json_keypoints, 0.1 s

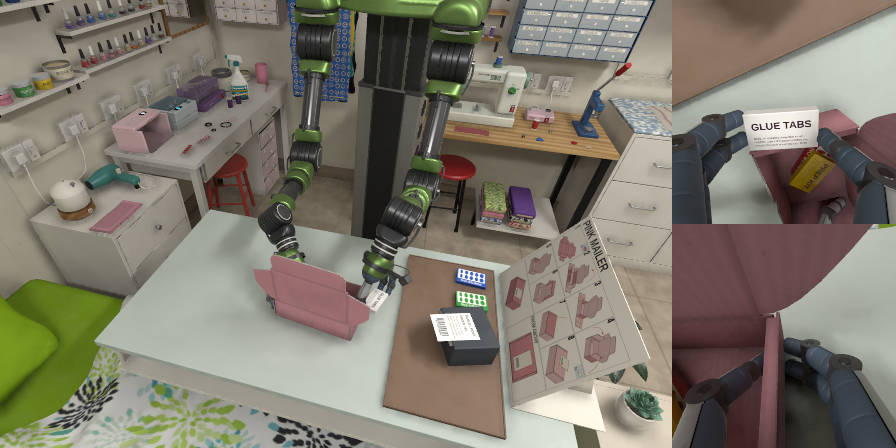R 741 2 332, 71 9 -70, 13 -99 0, 6, tips 0 -16 144, 12 7 147, -12 7 145. L 666 245 403, 2 -1 -100, 95 -30 2, 66, tips 0 40 145, 12 -45 147, -12 -41 147. Base. Camera 1283 421 1156, -70 -33 -63, -43 90 2
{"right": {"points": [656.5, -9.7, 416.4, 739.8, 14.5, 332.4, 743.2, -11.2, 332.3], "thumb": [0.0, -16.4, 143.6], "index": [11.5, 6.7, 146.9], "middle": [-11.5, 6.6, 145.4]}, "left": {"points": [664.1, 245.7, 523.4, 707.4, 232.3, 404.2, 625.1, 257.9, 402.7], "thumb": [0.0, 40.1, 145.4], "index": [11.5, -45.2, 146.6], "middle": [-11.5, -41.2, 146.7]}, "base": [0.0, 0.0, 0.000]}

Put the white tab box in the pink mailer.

{"right": {"points": [656.7, -9.9, 414.7, 740.1, 11.5, 330.5, 742.8, -8.3, 330.4], "thumb": [0.0, -11.9, 142.2], "index": [11.5, 0.2, 143.7], "middle": [-11.5, 5.6, 145.1]}, "left": {"points": [676.3, 180.7, 528.4, 709.1, 163.4, 408.8, 645.9, 197.4, 408.1], "thumb": [0.0, 31.8, 144.5], "index": [11.5, -37.0, 146.5], "middle": [-11.5, -33.6, 146.3]}, "base": [0.0, -0.2, 0.000]}
